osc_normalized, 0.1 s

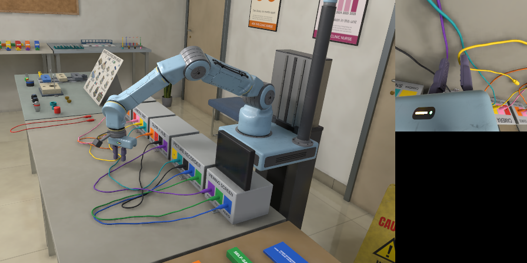R 680 -49 38, 0 0 -100, 62 -78 0, 24. Base. Camera 1020 1116 630, -48 -80 -37, -87 49 7

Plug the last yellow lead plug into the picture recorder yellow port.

[-0.001, -0.030, 0.078, -0.022, 0.016, 0.060, 0.34, 0.000, 0.000, 0.000]
